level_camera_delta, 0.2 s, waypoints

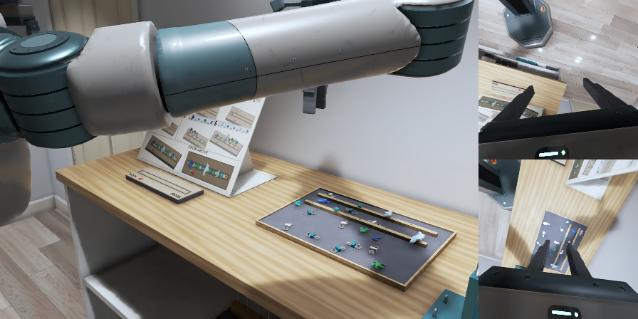R 153 191 843, 0 100 0, 53 0 85, 44. L -556 154 1053, 0 100 0, -94 0 34, 128. Base. Camera 456, 0 34 94, 100 1 0

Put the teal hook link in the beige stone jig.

R502604508501468500475 L500500500 B500501500
